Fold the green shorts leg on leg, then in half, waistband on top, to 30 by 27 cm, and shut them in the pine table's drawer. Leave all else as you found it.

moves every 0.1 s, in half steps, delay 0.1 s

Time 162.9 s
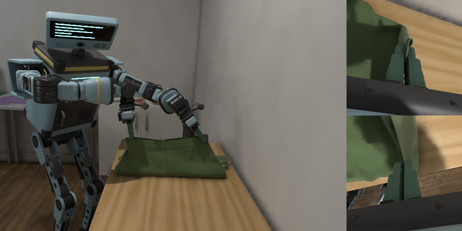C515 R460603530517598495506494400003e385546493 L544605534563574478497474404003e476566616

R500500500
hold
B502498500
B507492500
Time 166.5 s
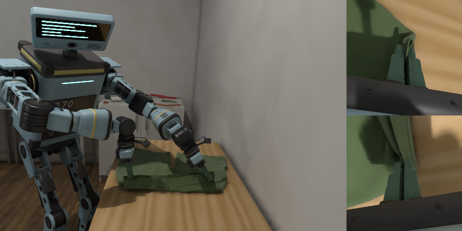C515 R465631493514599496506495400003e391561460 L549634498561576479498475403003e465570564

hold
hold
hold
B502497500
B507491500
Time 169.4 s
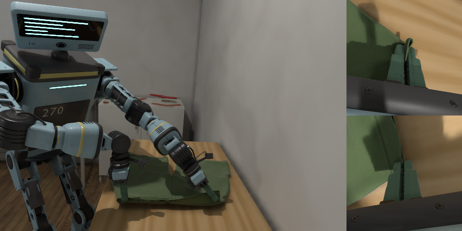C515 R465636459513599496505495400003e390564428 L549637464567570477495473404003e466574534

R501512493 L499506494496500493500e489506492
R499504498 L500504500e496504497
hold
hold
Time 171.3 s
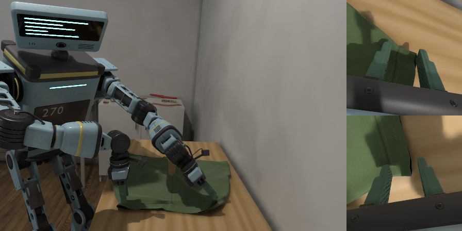C515 R465634458513599496506495400039e390563427 L547631463570567475494471404038e473576542

R504450494498492501500 L477448507495490512500
R504452494496482502500 L476450515493486517500
R508450494496478502500 L474452524490482521500
R512452492496478502504 L473456532490480521504
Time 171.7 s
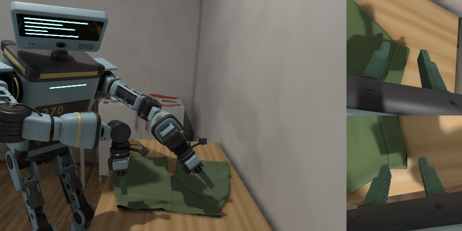C515 R466623456513599496512494401042e389557426 L542620464566571478504467406042e478572548

R516452492496478502500 L473456539491482518500
R519452493496478502500 L472456546492482520500
R520452492496478502500 L470460556490482521500
R525454492495478503504 L470464560490482521503
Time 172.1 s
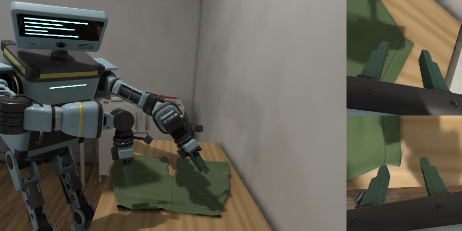C515 R469613454513599495529492405046e391551427 L536610473558579481522463410046e484571558

R527454491495478503500 L469468567492480520500
R529456490496478502500 L469472572492480520500
R520470494498486501500 L480484549496488513500
L494494519498496505500
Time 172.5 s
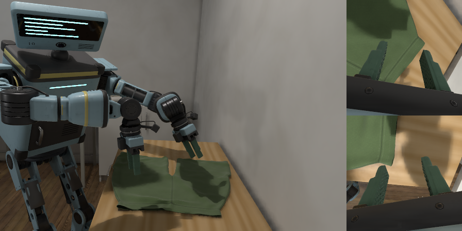C515 R475602452512599494545489411050e395546431 L529603487549586483540461417049e488571571

hold
hold
hold
hold
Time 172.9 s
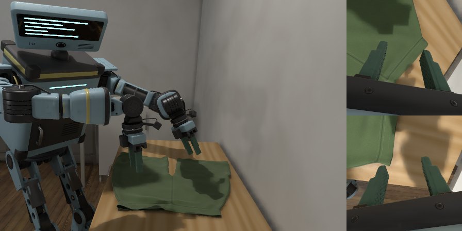C515 R476601452512599494547489412050e396545431 L528602490547586483542461418049e489571573

B501499502
B506496511
B514491525
R503502496500498500500 B522485539
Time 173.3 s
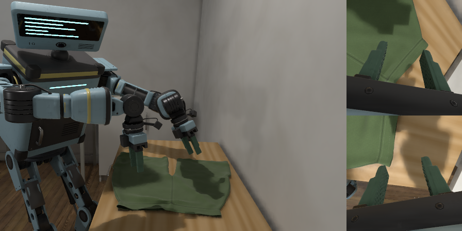C515 R477601453512599494548489413050e398545431 L529602491548586484543461419049e489571574

B529481551
B535478560
B540475568
B542474572
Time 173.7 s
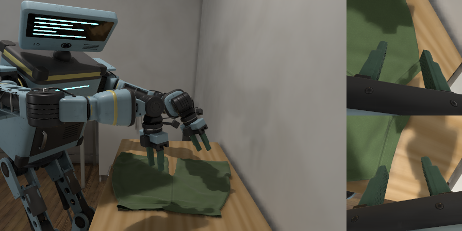C515 R495601457513599496561489421050e420545424 L541602503549586491554461426049e489571579

B542474572
B540475569
R499500503 B536477564
B531480556
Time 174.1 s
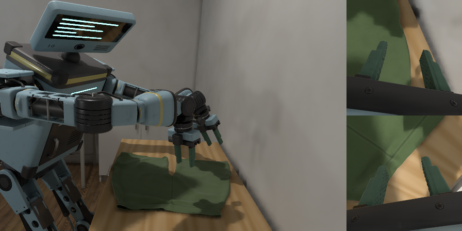C515 R521601468514599499576489436050e454545420 L556602523550587502569461439049e488571586

B525484545
B518488532
B510493518
hold
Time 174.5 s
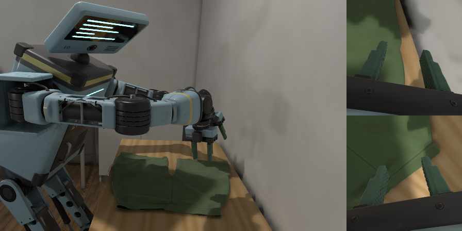C515 R536601479513599501585489448050e477545421 L563602538549587509577461450049e486571591

hold
hold
hold
hold
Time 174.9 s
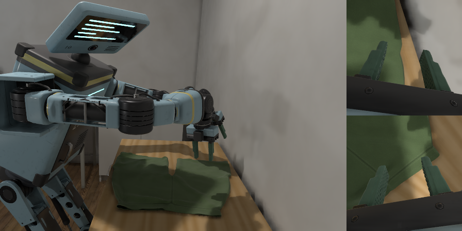C515 R536601480514599501585489449050e478545421 L562602539549586509578461451049e486571591

hold
hold
R502498495500496500500 L501498506494488501500
R505498488498494501500 L503498510487474500500
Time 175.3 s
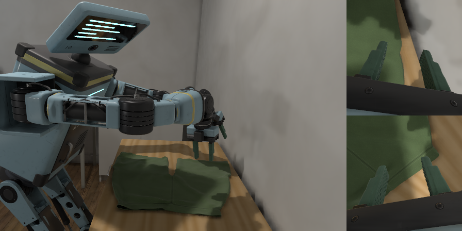C515 R536601480514599501585489449050e478545421 L563602539549587509578461451049e486571591

R507498487499492503500 L504500512485470501500
R505498488499492503500 L505498513487470500500
R505498488498492501500 L504496512487470500500
R505498488500492500500 L504496512484470499500
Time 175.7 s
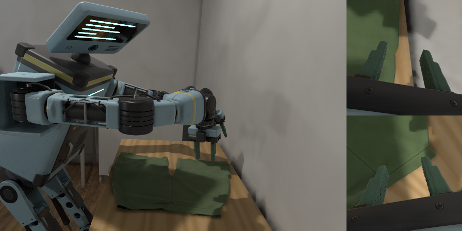C515 R538601478512599501588490454050e478545421 L563601542547588511586458472049e486572590

R504498487500492500500 L504498512484470499500
R504500487499492503500 L505498513487470500500
R505498488499492503500 L504498512487472500500
R505498488498492501500 L504498512485472501500
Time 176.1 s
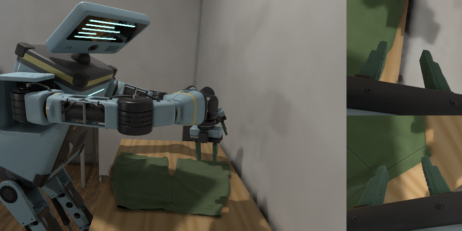C515 R539600475512599501591490459050e478545420 L564601545544589511590456498049e486573590

R507498487498492501500 L504498512485470501500
R507498487498492501500 L505498511485470501500
R505498488498492501500 L505498511487470500500
R505498488498492501500 L504498512487470500500
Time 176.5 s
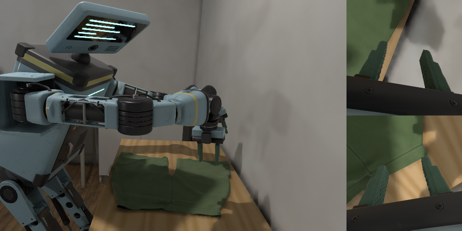C515 R540600472511599501593490465050e478545419 L565600547541591510588458523049e486574589

R505498488501492502500 L503498510485472501500
R505498488501492502500 L504498512484472499500
R504498487498492501500 L504496512486470498500
R505498488498492501500 L504496512487470500500
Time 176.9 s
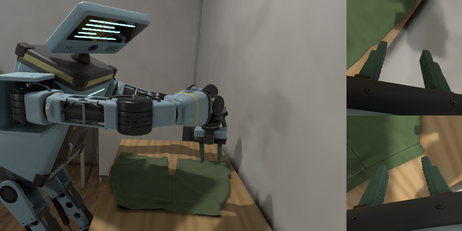C515 R541599470509600501595491471050e477545419 L566600550539592508580462547049e486575588

R505498488498492501500 L505498511485470501500
R505498488499492503500 L505500511485470501500
R507498487499492503500 L504498512487472500500
R505498488500492500500 L504496512487472500500
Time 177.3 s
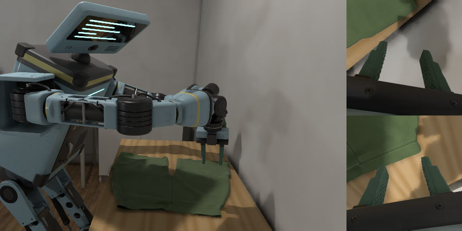C515 R542599467508600501597492477050e477545419 L567599552537593507566469568049e486575587

R505498488500492500500 L504498512485470501500
R504498487498492501500 L505498509485470501500
R505498488498492501500 L505498511487472500500
R507498487498492501500 L505496511487470500500
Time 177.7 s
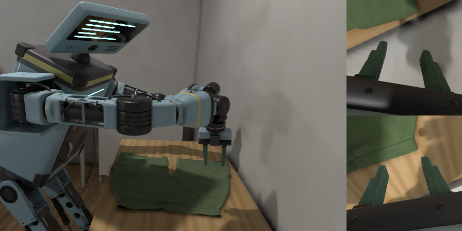C515 R544599464507600501598493484050e477545418 L568599555535594504549478584049e486576587

R505498488499492503500 L504496512485470501500
R505498488499492503500 L504496512484470499500
R505498488498492501500 L504498512487472500500
R505498488498492501500 L505498511487472500500
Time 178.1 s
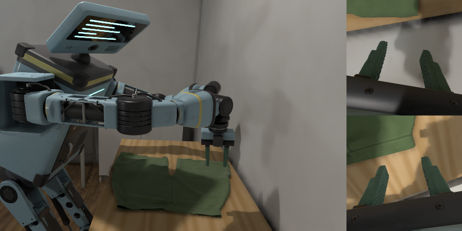C515 R545598462506600500599494490050e477545419 L569598557534594501529488595049e486576586

R504498487500492500500 L505498511487470500500
R505498488501492502500 L505498509487472500500
L503498505491484500500
hold
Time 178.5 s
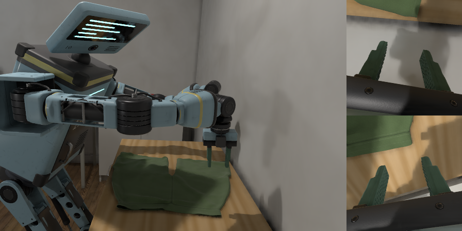C515 R546598459505600500600495496050e477544418 L570597559534594499507499600049e486576586

hold
hold
R499502498 L500502500
R500514500e502512499 L500514500e501512502
R500530500498500501500e506532495 L500530500501500502500e504532498
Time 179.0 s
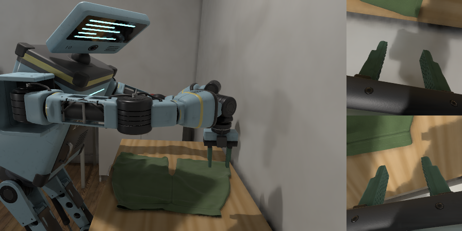C515 R546598459505600500600495497050e477544419 L570597560534594498505500600049e486577586

R498546501499500503500e509550491 L500546500e507554496
R502550499e509556486 L499550498e506564495
R502550499e507556487 L499550498e504564494
R500544500e505550488 L500544500e504556495
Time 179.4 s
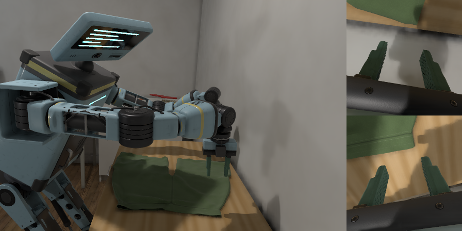C515 R546607459504600500600496497050e479554417 L570607560533594499505500600049e487587585

R500538500e506546490 L501540502e505550497
R500534500e504544491 L500534500e505546497
R500534500e505542493 L500534500e505544497
R500536500e505542493 L500534500e504544495
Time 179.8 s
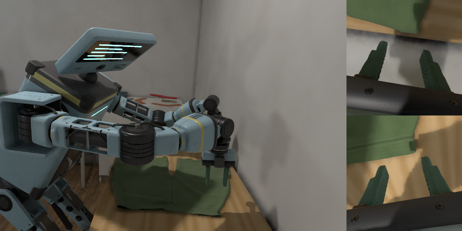C515 R546617459504600500600496496050e480565415 L570616560533594499505500600049e487599584

R500536500e504542494 L500536500e504544495
R502536499e504542494 L502536499e504546495
R502534499499500498500e504542494 L502534499e504546495
R500524500e503540492 L500524500499500498500e506542495
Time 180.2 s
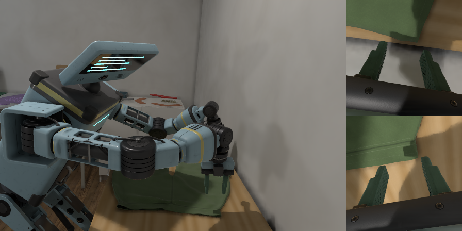C515 R546625459504600500600496497050e481574414 L570624560533594499505500600049e488609584

Re502522495 L500508500e504524494
hold
hold
L500504500
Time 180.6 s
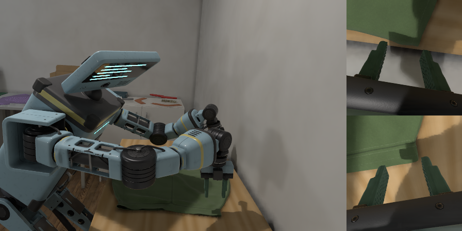C515 R546627459505600500600495497050e482579413 L570627560534594498505500600049e489615582

hold
hold
R505510497501500502500 L506510508500500504500
R514524493500500504500 L516520519501500511500
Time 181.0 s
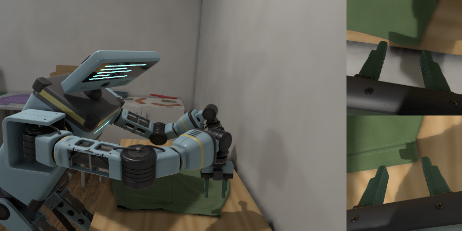C515 R546627459505600500600495497050e482579413 L570627560534594498505500600049e489614582

R516532492501500506500 L520526521500500513500
R512534492501500506500 L520528517500500513500
R504534495 L516532510500500509500
R502534499 L515534503
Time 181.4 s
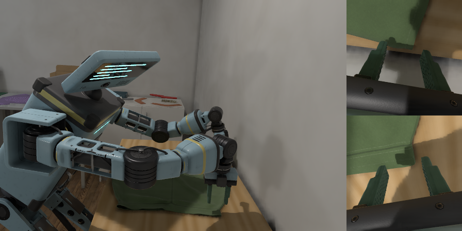C515 R549633457501600500600499497050e483582416 L574632564525597498505500600049e492610581

R500536500 L514538502
R500536500 L512540501
R500528500 L506530499
hold
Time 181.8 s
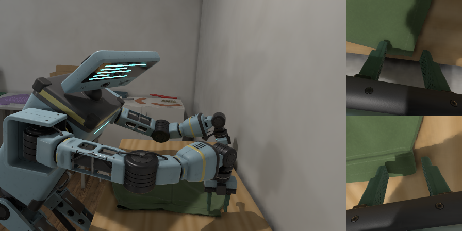C515 R549641457501600500600499497050e483586417 L577641564524597498505500600049e492610579

hold
L501500502
R500502500 L501504502
R500506500 L502504499
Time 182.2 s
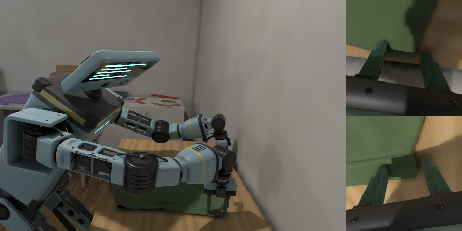C515 R549643457501600500600499497050e483587417 L578642564524597498505500600049e492610579

R500508500 L502506499
R500508500 L502506499
R500508500 L502508499
R500508500 L502508499
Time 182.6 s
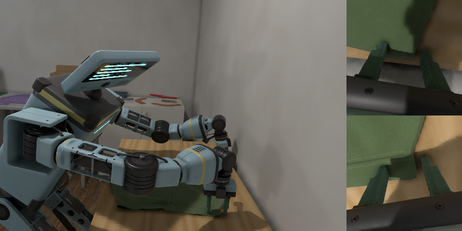C515 R549644457501600500600499496050e483587417 L578643564524597498505500600049e492610579

hold
hold
hold
R500508500 L501504502
L503506501
